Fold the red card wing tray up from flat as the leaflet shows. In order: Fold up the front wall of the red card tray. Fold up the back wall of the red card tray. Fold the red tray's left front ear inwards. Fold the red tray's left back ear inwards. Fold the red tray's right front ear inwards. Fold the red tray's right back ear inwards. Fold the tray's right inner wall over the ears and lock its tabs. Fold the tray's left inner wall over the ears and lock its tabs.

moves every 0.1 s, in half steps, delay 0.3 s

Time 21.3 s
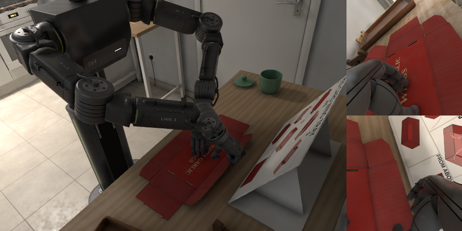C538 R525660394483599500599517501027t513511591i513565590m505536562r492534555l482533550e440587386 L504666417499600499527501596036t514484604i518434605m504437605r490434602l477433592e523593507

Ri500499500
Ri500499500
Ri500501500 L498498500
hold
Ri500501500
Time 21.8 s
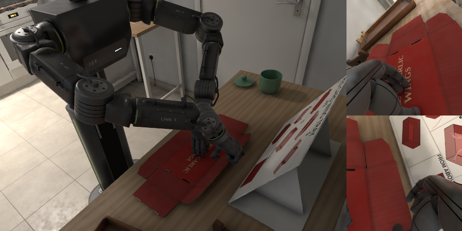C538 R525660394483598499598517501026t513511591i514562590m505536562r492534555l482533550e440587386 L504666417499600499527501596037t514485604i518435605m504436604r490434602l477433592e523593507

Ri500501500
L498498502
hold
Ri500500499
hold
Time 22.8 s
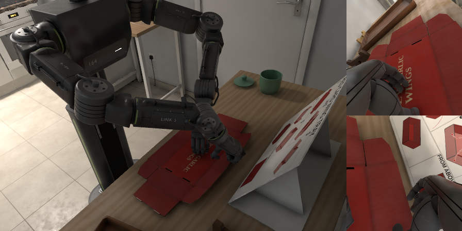C538 R525660394483598500598517501028t513511591i513567591m505536562r492534555l482533550e439587386 L504665417500600499527501596037t513485604i518435605m504436604r490434602l477433592e523593507

R516550484
R498532500
R480504513
R471478520500500498500
R469462520
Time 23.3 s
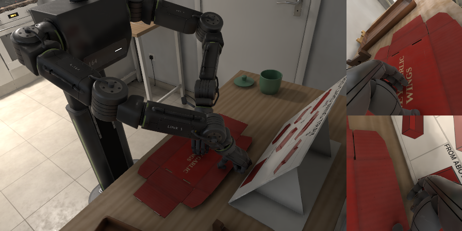C538 R530669390481598500598519501029t513511591i513568591m505536562r492534555l482533550e445594397 L504665417499600499527501596043t513488604i518433605m504433605r490432602l477431592e523593507

R471450520500500498500
R467450519e475458452
R461454521
R453462519
R441470516
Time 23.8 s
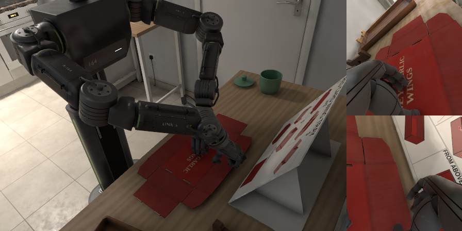C538 R526664393483598500598517501029t513511591i513568591m505536562r492534555l482533550e441591388 L504665417500600499527501596043t513488604i518433605m504433605r490432602l477431592e523593507

R434480509
R429490504
R427502500
R426512497
R432520496e454500471
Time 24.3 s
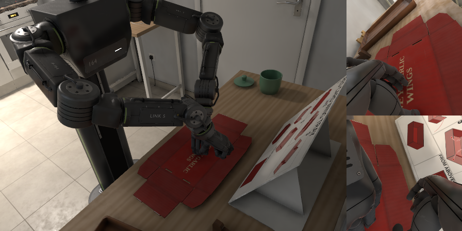C538 R517657397483599499599517501029t513511591i513568591m505536562r492534555l482533550e433583378 L504665417499600499527501596043t513488604i518433605m504433605r490432602l477431592e523593507

R442524496e463502478
R456522496
R470518500
R484504498
R499486492
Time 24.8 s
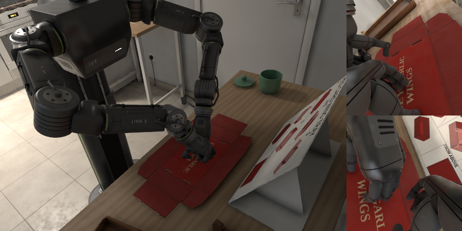C538 R502660396483599500599517501029t513511591i513568591m505536562r492534555l482533550e422582371 L504665417500600499527501596043t513488604i518433605m504433605r490432602l477431592e523593507

R511470481
R520462475
R525462467
R529464464
R527464466
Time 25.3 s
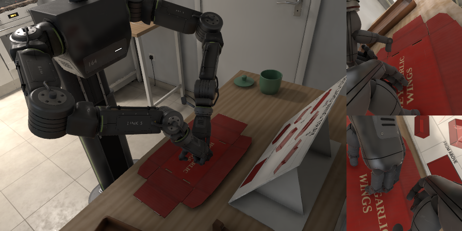C538 R500659394483599500598517501029t513511591i513568591m505536562r492534555l482533550e420582369 L504665417500600499527501596043t513488604i518433605m504433605r490432602l477431592e523593507

R518460472
R487466492 L497496506
R441480520e455478475 L496492512502500498500
R406498549499502494500 L509486509502502498500
R394512576498506484500 L529480498502504498500
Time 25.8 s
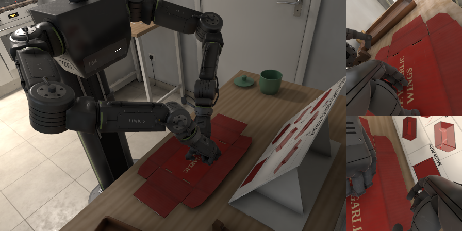C538 R506651387483598500598517501029t513511591i513568591m505536562r492534555l482533550e422579370 L504665417500600499527501596043t513488604i518433605m504433605r490432602l477431592e523593507

R401524597500508472500 L548482487500508500500
R413534611501510464500 L558494478500510500500
R434536620501510462500 L551510479500510500500
R457536627501510466500 L534520487
R479538632502506474500e518598541 L517530494
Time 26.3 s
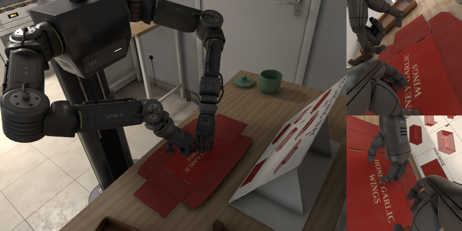C538 R488653399493600499600507498029t513511591i513568591m505536562r492534555l482533550e409579364 L509663417500600501529499596043t513488604i518433605m504433605r490432602l477431592e524591507

R496538637501504482500e547590553 L506534501
R506544616e553576554 L502530502
R509554578501500494500e538562546
R511552538 Lt500501501i500499501
R508536511 Li500499501m499499501
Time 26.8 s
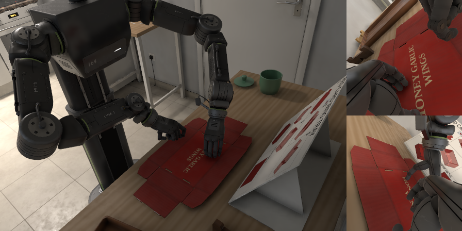C538 R482660423512599499599488493029t513511591i513568591m505536562r492534555l482533550e406599369 L515666414500600500533500594042t513488604i518434605m504434605r490432602l477431592e523594504

Li499498501
Lt499501501m499498501
Lt499501501
hold
Li499497501m500497501
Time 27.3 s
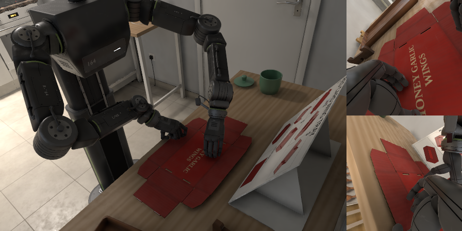C538 R484668433514599499599486493029t513511591i513568591m505536562r492534555l482533550e411607376 L515666414500600500533500594042t513489604i518434605m503434605r490432602l477431592e522594503

Lt499502501i499496501
Li499496500
R505500497 Lm500497501
Lt499503500i499495500
hold
Lt499503500
hold
Lt499504500m499496501
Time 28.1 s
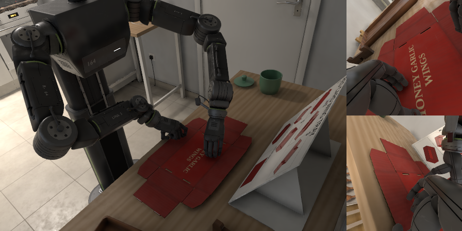C538 R484668432514599499599486493029t513511591i513568591m505536562r492534555l482533550e411607376 L515666414500600500533500594043t513488605i517433605m503433605r490432602l477431592e522594503

R501496496 Lt499501500i500498500m500498501r500502500l500501500
R491468477500502502500 Lt500494499i500503500m500501500
R481440453 L501524504t500488498i500506499m500503499
R477432422499502506500e453432449 L499504504502502500500t501482497i500509499m500505499
R482444402501500510500e447420446 L495484507
R500456389501498518500e466410455 L471474518502498500500t500489498m500503500
R518460387502494527500e491402464 L445470530500494498500t499513502i500497501m500497501
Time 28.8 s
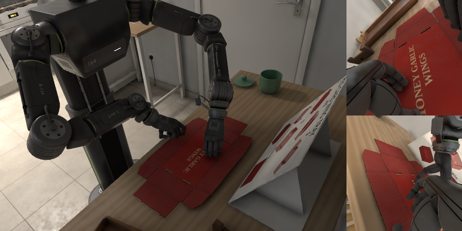C538 R482662428514599499599486492029t513511591i513568591m505536562r492534555l482533550e409604373 L515666414500600500533500594041t513487604i518432605m504434604r490434602l477432592e522594503

R535460394501492533500e520400477 L428482538500490498500
R533470426501492524500e528428490 L443494530
R522482461 Li500498500
hold
R501498496500500502500 L495500503500500502500
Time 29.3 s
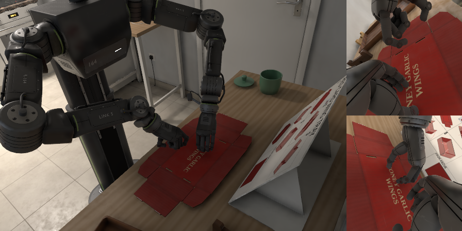C538 R484654405498600500600502495029t513511591i513568591m505536562r492534555l482533550e403586364 L507663418501600501530499595037t513485604i518436605m504435605r490434602l477432592e524591508

hold
R498498502
hold
hold
R506496489499498504500 L489502505500498500500
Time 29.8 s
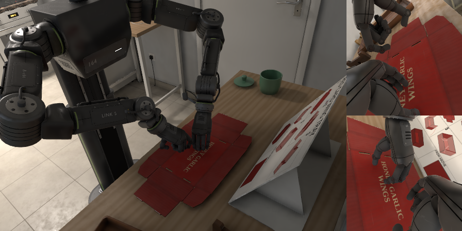C538 R486652402493600500600507497029t513511591i513568591m505536562r492534555l482533550e406581364 L505663420500600501529499596040t513487604i518434605m504434605r490434602l477432592e525590509

R516490474501496510500 L478506509
R542490460500496514500 L476512511500496500500
R570492449502496516500 L483520508
R598502453501496510500 L489528505
R612510464 L496534501
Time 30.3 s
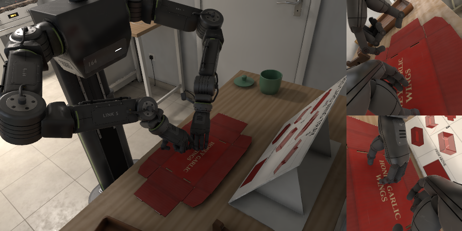C538 R487652400490600500599510498029t513511591i513568591m505536562r492534555l482533550e407580364 L503663420500600501528499596040t513487604i518434605m504434605r490434602l477432592e524591509

R619518475500498498500e597522554 L498528502
R620522479499500494500e596528562
R622526479
R624528477499500494500 Lt500499501i500497501m500498501
R601542488
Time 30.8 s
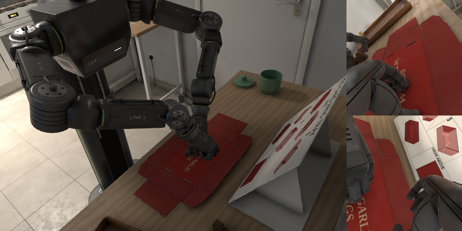C538 R505652392484599500599516500029t513511591i513568591m505536562r492534555l482533550e422579370 L502666421500600500527500596040t513488604i518436605m504435605r490434602l477432592e524593509

R566562503498500500500
R533570511499502506500 Li500496501
R513566510499502508500 Lt500499501m500497501
R503548505 Li501496501
R500526502497500504500 Li501495500
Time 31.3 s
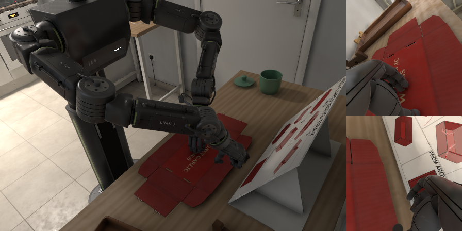C538 R528661389486599500599514501029t513511591i513568591m505536562r492534555l482533550e440588387 L502666421500600500527500596040t513488604i517436605m503435605r490434602l477432592e524593509

Lt500499500
hold
hold
Li500495501
hold
